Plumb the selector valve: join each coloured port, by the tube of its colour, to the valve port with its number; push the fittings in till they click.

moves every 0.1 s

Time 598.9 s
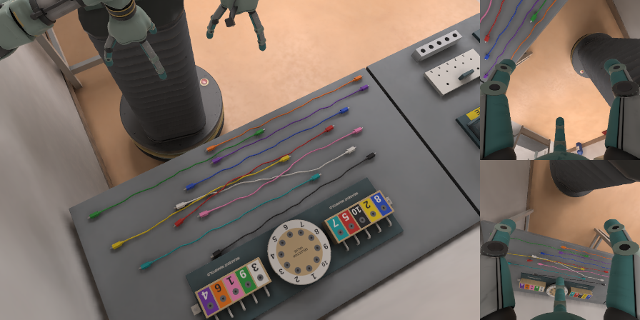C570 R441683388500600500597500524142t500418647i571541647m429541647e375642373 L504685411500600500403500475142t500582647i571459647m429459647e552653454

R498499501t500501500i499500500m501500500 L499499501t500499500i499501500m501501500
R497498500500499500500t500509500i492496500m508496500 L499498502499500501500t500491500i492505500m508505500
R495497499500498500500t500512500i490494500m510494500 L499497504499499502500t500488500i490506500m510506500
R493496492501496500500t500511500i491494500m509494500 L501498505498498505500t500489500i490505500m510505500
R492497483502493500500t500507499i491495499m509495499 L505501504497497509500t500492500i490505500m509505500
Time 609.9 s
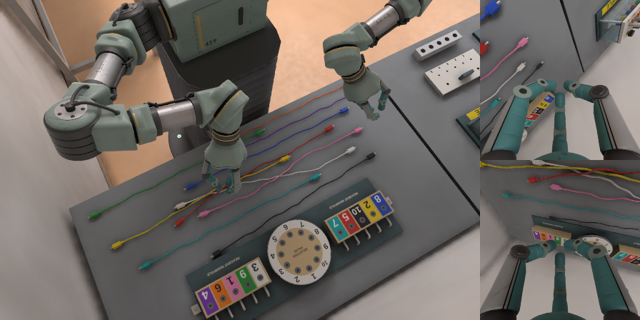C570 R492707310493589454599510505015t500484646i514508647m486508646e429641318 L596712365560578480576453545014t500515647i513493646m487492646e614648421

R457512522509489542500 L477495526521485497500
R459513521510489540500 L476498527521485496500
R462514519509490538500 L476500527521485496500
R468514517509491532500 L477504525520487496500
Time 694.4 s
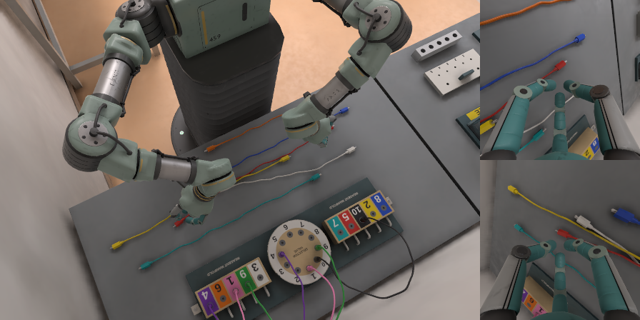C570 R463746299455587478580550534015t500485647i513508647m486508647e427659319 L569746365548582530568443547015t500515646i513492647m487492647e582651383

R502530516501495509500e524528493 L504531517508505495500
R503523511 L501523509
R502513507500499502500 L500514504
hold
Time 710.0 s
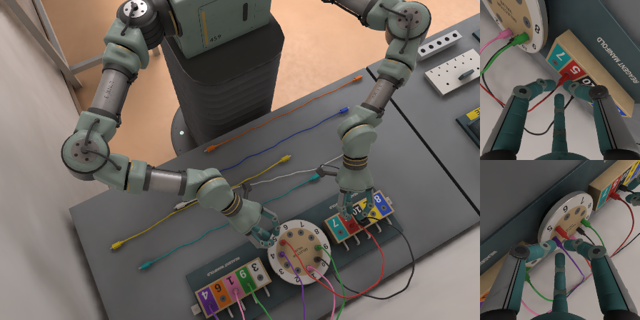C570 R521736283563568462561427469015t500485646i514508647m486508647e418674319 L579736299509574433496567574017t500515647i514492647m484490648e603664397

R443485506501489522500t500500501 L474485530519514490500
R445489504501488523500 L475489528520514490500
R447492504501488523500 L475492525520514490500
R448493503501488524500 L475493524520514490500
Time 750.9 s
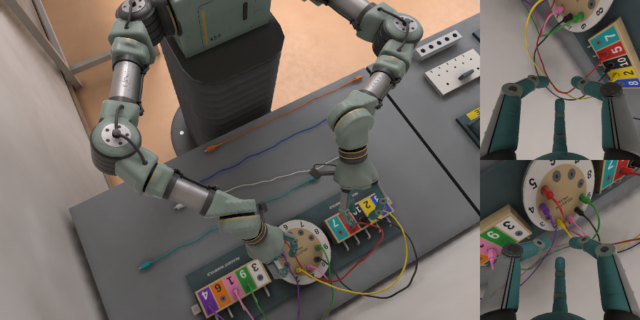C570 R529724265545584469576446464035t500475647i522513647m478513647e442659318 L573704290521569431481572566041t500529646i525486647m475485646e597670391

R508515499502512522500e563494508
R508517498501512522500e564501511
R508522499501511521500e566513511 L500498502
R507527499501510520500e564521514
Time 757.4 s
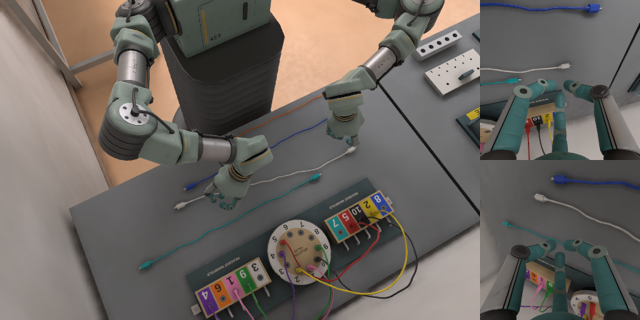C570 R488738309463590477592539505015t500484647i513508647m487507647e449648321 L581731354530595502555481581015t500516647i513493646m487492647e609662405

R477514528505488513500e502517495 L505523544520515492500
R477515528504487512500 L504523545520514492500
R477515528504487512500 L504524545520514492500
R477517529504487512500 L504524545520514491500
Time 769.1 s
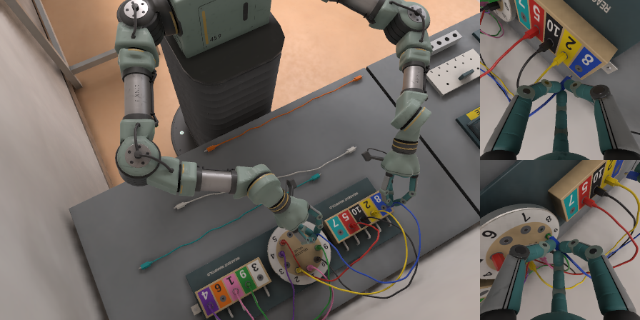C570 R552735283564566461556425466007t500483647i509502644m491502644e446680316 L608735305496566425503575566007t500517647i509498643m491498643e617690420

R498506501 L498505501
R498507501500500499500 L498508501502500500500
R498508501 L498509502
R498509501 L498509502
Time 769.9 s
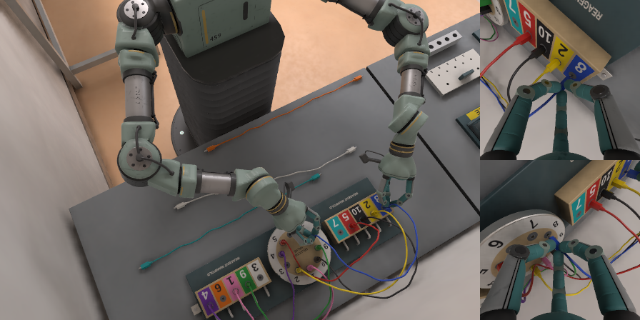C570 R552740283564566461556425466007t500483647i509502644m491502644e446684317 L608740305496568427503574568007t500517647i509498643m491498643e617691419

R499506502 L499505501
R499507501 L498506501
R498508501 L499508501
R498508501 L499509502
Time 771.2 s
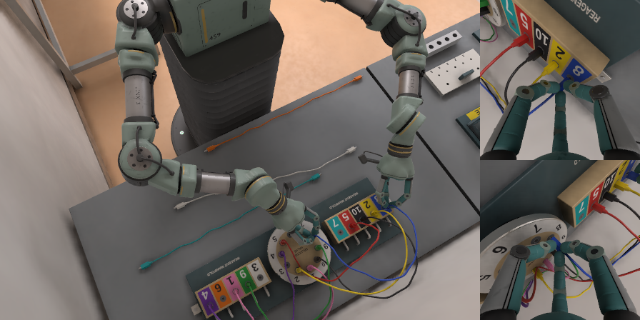C570 R551742283565565460555424466007t500485646i509504644m491504644e446686317 L608742305496567426503574567006t500515646i509496644m491496644e616693419

R496516502 L499516505
R495517502 L500518505
R496515502 L500519505
R496516502 L500519504
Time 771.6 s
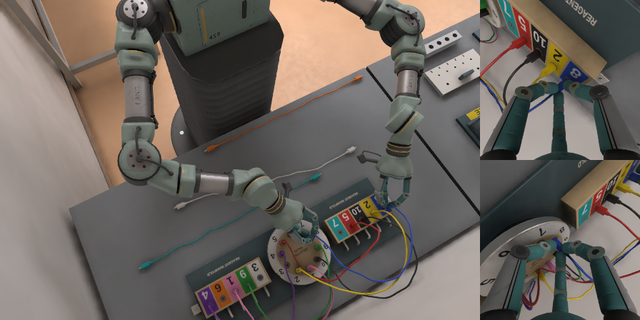C570 R551744284565564460555423467009t500485646i509507644m491507644e445688317 L608743306496566425503575566009t500514646i509493644m492492644e616694419

hold
R498514501
R499510500 L500510501
R500505499 L500506499
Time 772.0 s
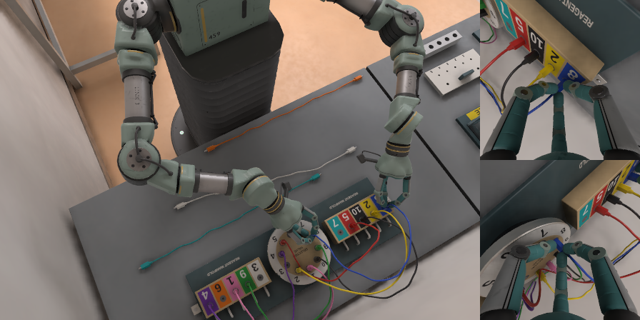C570 R551744284566564460555423467011t500485646i509509644m491509644e445689317 L608744306496566425503575566009t500514646i508493644m491492644e616695420

R501500499 L500501498
R502496498 L499497497
R502494498i489492493m511492493 L499495498
R501493499i488495494m511495494 L499494498
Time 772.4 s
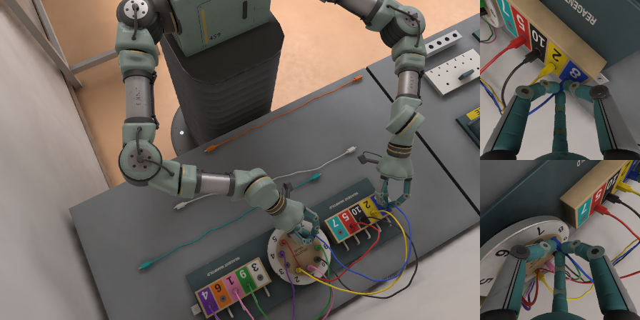C570 R551743283565565461556424466007t500485646i509504643m491504643e446687317 L608743305496567426503574567006t500515646i509497643m491496643e616694419

R500494500 L499494499
hold
Lt500498499i487503493m512502494
Lt500497499i487502493
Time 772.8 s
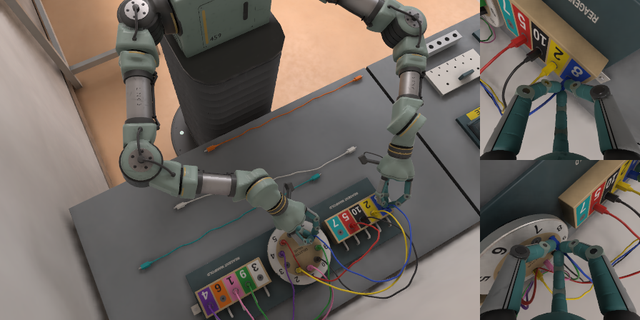C570 R552742283564566461556425466007t500484647i509502644m491502643e446686317 L608742305496568427503573568007t500516647i509499643m491498643e616693418

hold
hold
Rt500501500i506507504m494507504 Lt500499500i506492504m494493504
Ri507508504m493508504 Li507491505m493492505
Ri507509504m492509505 Lt500498499i507490505m493491504
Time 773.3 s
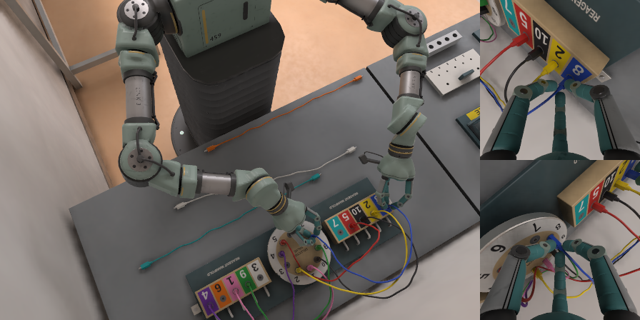C570 R552741283564565460556424466015t500484647i513508647m487508647e446685317 L608741305496568426503574568016t500517647i513492647m487492647e616692419

R498499502i503503501m497503501 L498499502i503497502m497497501
R494495504i500499500m500499500 L498495505i499501500m500501500
R488489507500499502500i498498499m502498499 L498489511502501499500t500498499i498503499m501502499
R474481512501496507500e485471497 L496480521506504496500
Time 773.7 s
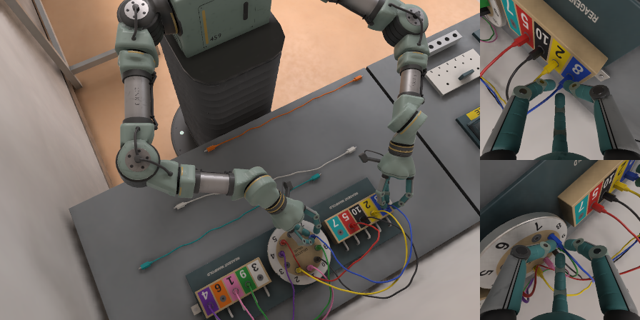C570 R550740284564566461557425466016t500485647i514509647m486509647e444685317 L608740306496568427504573568016t500515646i514492647m486492647e617692419

R462475517501493513500 L493475529511507493500t500500501e508473507
R453476520501491518500 L490475532515510491500t500501501
R450479520502490521500 L488478531518511489500
R451485518502489523500 L487484528519512488500
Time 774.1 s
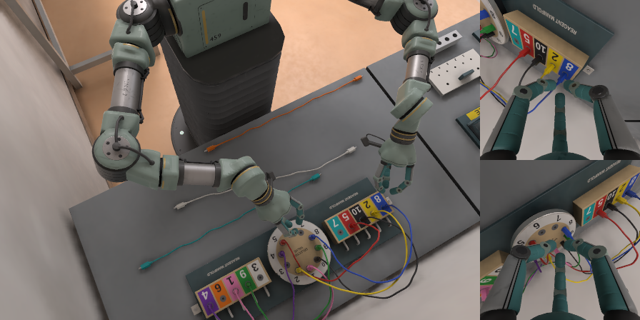C570 R536734290555577467572436471015t500485647i513508647m486508647e437671316 L606734316496579438517561577015t500515647i513492647m486492647e619683422

R453490517502488524500 L487489525520512487500
R455493516502488525500 L487491522520513487500
R456494516502488525500 L487493521521513487500
R457495515502488525500 L487495520521513488500
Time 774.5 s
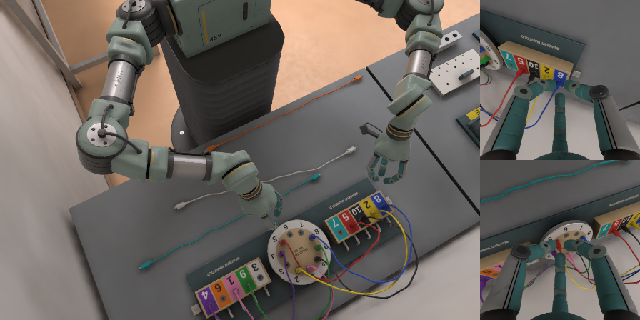C570 R522732294537589474588458481015t500485647i513508647m486508647e433660318 L602732323501590457535540584015t500515647i513492647m486492647e618675418

R458496515502489524500 L487496520520512488500
R458499514502489524500 L487498520520512488500
R459500514502489524500 L487499519520512487500
R459501513502488524500 L487501519520512487500
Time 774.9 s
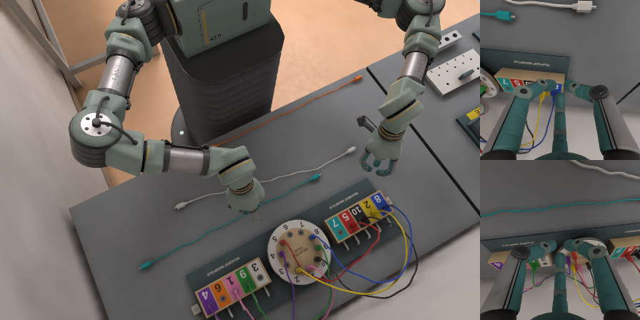C570 R509732299516596479598482491015t500485647i513508647m486508647e432654319 L598732329509597476550517585015t500515647i513492647m486492647e614669412

R459502514502488524500 L487501518520512487500
R459502513502488524500 L488503519520512487500
R459504514501489524500 L487503519520513487500
R459505513501489524500 L488505519520513487500
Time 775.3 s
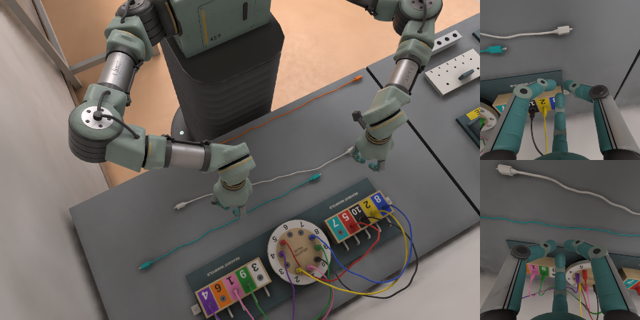C570 R496733302494598481600507504015t500485647i513508647m486508647e434649320 L595733335520598495561492579015t500515647i513492647m486492647e609664405

R459507514501489524500 L487506519520513488500
R459508514502488524500 L487509519520512488500
R459511514502489524500e511507497 L487511519520512488500
R459513514502489524500e509515495 L488514519520512487500
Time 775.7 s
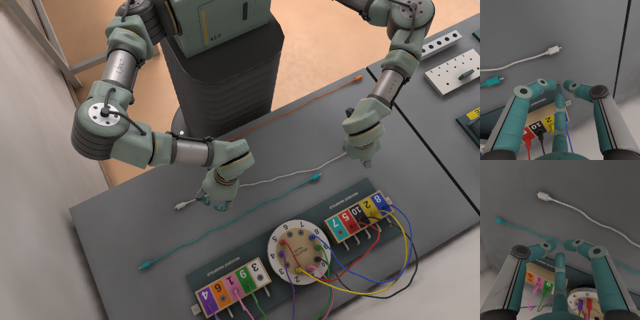C570 R483736306472594481594531516015t500485647i513508647m486508647e436647321 L591736342533594512568468566015t500515647i513492647m486492647e602662397

R460517513501489524500e509523493 L487517519520512487500
R461522514501489524500e512526493 L486522518520512487500
R464527514501489523500e512533492 L486527517519512488500
R470532513501490520500e514536492 L487532514516510490500
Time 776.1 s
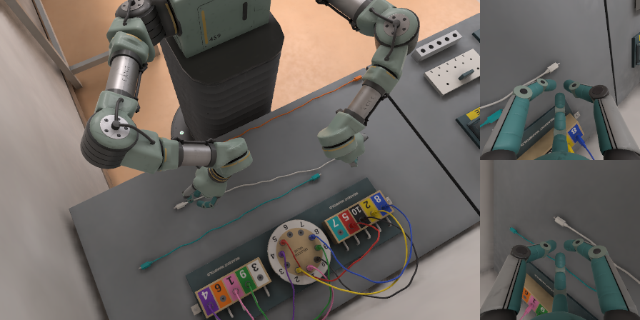C570 R470743310452585478581553527015t500485647i513508647m486508647e439654319 L588743347547584525570447547015t500515647i513492647m486492647e594664389

R478535511501492515500 L488535511513508492500
R488531508501495510500 L491531507508505495500
R495524506e510526497 L494524504
R499514504e505519498 L497514502
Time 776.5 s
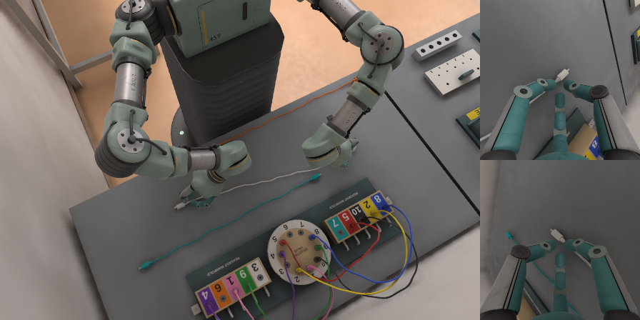C570 R466753312444579476573561532015t500485647i513508647m486508647e443663317 L585752349554579530569439538015t500515647i513492647m486492647e588671383

R500506503
hold
L499499501500500500500
hold
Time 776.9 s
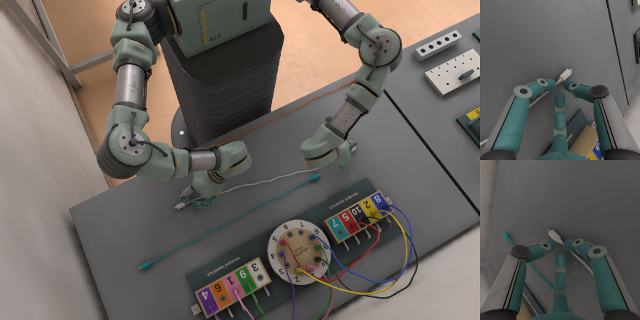C570 R466754313444579476573561532015t500485647i513508647m486508647e443666317 L585753349554579530569439538015t500515647i513492647m486492647e587672383

hold
R496499499 L505500504
R492501497 L510502507
R487506495 L515507509
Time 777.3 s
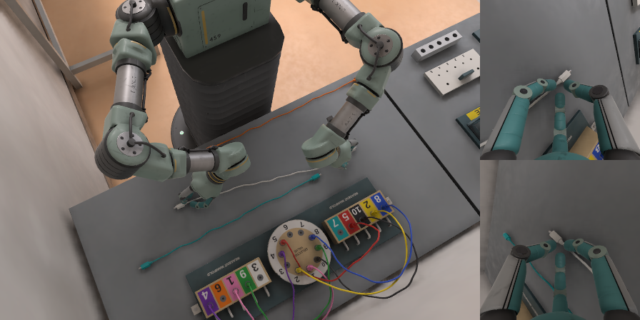C570 R465754312444579476573561532015t500485647i513508647m486508647e442666317 L586754349554579530569438538015t500515647i513492647m486492647e588672383

R485511494499500501500 L516512510500499499500
R488513495 L512514508
R492512497 L508513505
R497508499 L503508503
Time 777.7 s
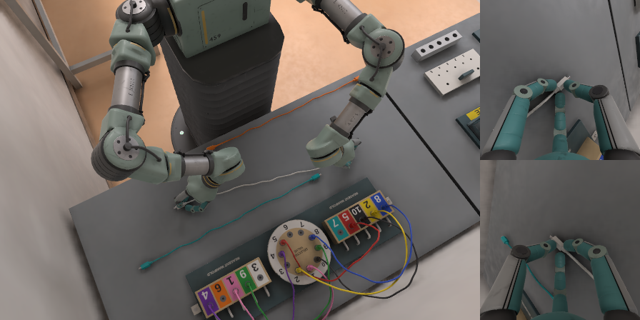C570 R461758310443579475572562531014t500485647i513507646m487507646e439669316 L590758352554578531568438538014t500515647i513494646m487493646e591675385

hold
Lm500499501
R499502501 Li501497501
Ri502503502 Li502496501m499497502
Ri502504502m498504502
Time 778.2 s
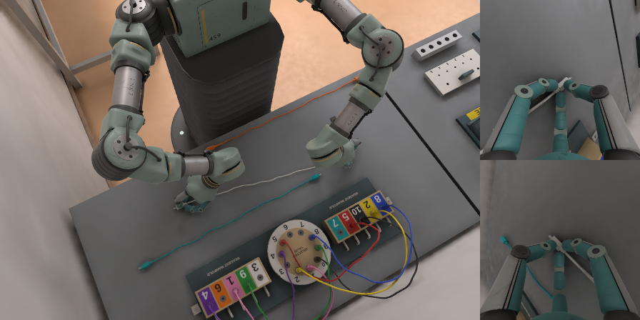C570 R461758310444579475572562531012t500485647i512505645m488505645e439670316 L590758352554578530568438539012t500515647i512495646m488495646e591676385

Li490504497m510504497
Ri503505502m497505502 Li481509488m518509488
Li483508489
Ri503506503m497506503 Lt500498499i486505491m513505491
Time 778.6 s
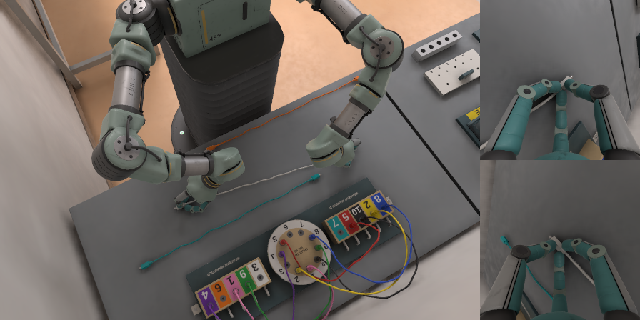C570 R461758310443579475572562531012t500485647i512505645m488505645e439670316 L590759352554578531568438538007t500517648i509499643m492499643e591676385

Ri503507503 Li487502493m512502493
Rm496507503 Lt500496498
Ri504507503 Li488502493m512503493
Ri504508503m495508503
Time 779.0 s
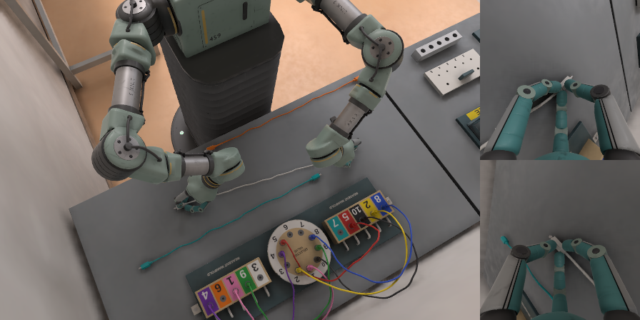C570 R461758310443578475572562531012t500485647i512506646m488506646e439670316 L590759352554578531568438538007t500517647i508499643m491499643e591676385

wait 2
Ri504509503m494509503
Ri505509504
Rm494509504 L501500501
Ri505510504m494509504
Ri506510504m494509504
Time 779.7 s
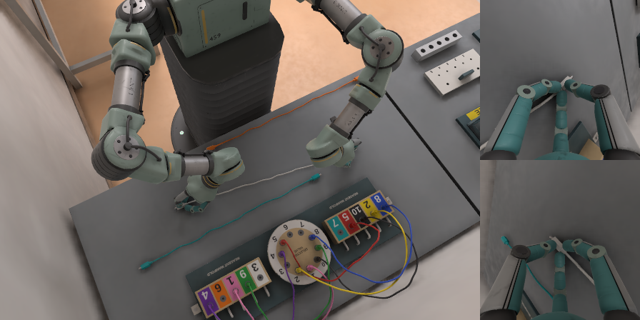C570 R461758310443578475572562531013t500485647i512507646m488507646e439669316 L590759352554578531568438538007t500517647i508499643m491498643e591676385

hold
Rm493510504
Ri506510504
Ri507511504
Ri490495497m510494497
Ri482490488m518489488
Rm518490488
Ri487495491m514495490
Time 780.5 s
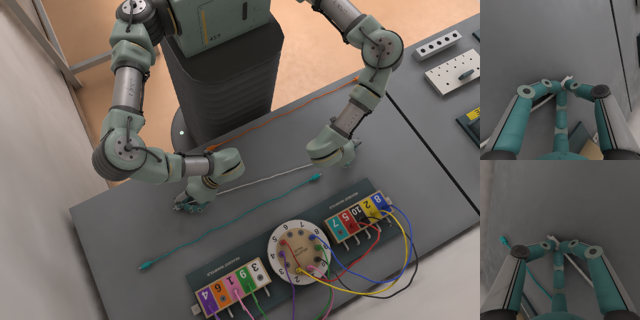C570 R461759310443579475572562531007t500483647i508502644m491501644e439670316 L590759352554578531568438538007t500517647i509498643m491498643e591676385

Ri489497494m513499493
hold
hold
hold
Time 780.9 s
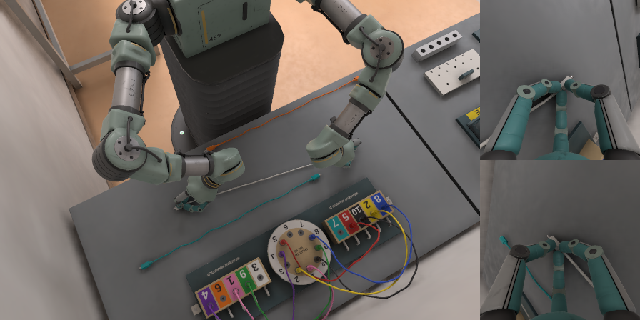C570 R461759310443579475572562531007t500483647i508502644m491502644e439670316 L590759352554578531568438538007t500517647i509498643m491498643e591676385

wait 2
R500492502500500499500 L499492500
R502482502500501499500 L498482499499499501500
R505464501501503496500 L493464495497497503500
R508448499501507493500 L488449492495494506500t500498499
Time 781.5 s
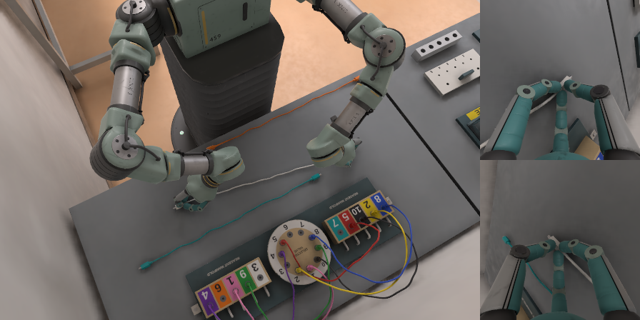C570 R461755310444579476573561531007t500484647i509502644m491502644e438667317 L590755351553579531568438539006t500516646i509498643m491498643e591673385

R511438496502511489500 L482439488493489510500
R513436494503515486500e475461509 L477436484491486513500
R515441492503518483500 L475440482490483515500
R515447490503519482500 L475446480489482516500t500499500m512503493
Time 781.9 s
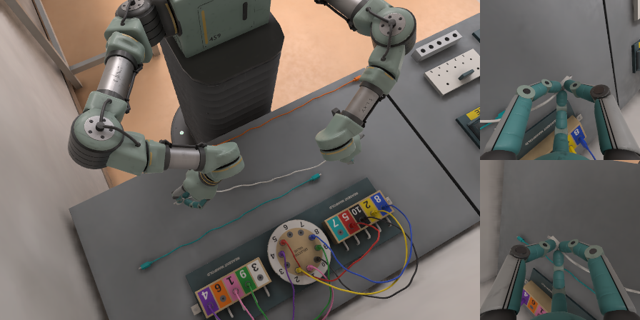C570 R465737309452587485584550522007t500483647i509502644m492502644e431654319 L583737347540587529569450553006t500516646i509498643m491499643e591660387

R514453488503520482500 L475453480489482517500
R514457488504520482500 L475457480488482517500
R514460487504520482500 L474461480488482517500
R515462487503520482500 L474463480488482516500
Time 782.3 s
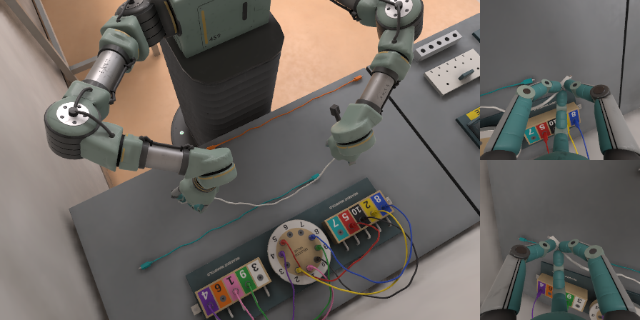C570 R470724305468595497595532504007t500483647i509502644m492502644e423647322 L575724340519595524564470571007t500516647i509498643m491499643e591652389

R515464487503519482500 L472465479488482516500
R516465486503519482500 L471466478488482516500
R517467486503519481500 L470467477488482516500
R518468485503519481500 L469468475488482517500
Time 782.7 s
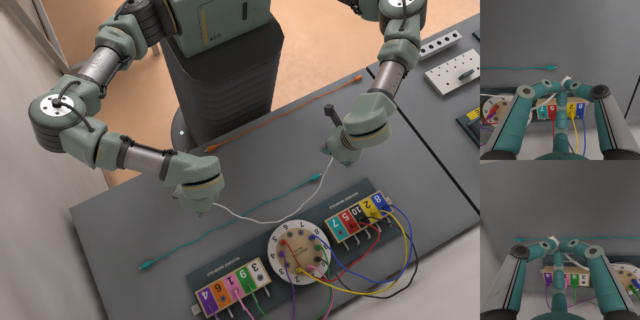C570 R475713301487599505598514485007t500483647i509502644m492502644e418645324 L565714332499599514552489584007t500516647i509498643m491499643e591648391

R519468483502520481500 L468468473488482517500
R520469482502520481500 L468469471487482516500
R523470480501519481500 L467470469487482515500
R524472478500518481500 L466472466486483515500
